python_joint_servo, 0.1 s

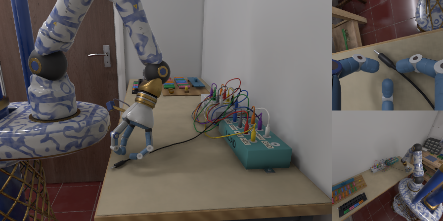R joints 26 30 9 128 -46 50 -23, 297 -207 875, -39 -38 -84, 60 58 -55, 28, tips 0 -22 133, 19 11 133, -19 11 133. Torso joints 539. Base. Camera 361 -862 1215, 8 95 -31, 100 -8 0
arm.servo_j([0.460, 0.530, 0.153, 2.236, -0.801, 0.866, -0.406])
arm.gripper.move(0.028)
arm.move_thumb(0.000, -0.022, 0.133)
arm.move_index(0.019, 0.011, 0.133)
arm.move_middle(-0.019, 0.011, 0.133)
torso.move(0.539)
base.move(0.000, 0.000, 0.000)

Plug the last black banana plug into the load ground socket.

arm.servo_j([0.471, 0.543, 0.129, 2.258, -0.842, 0.826, -0.394])
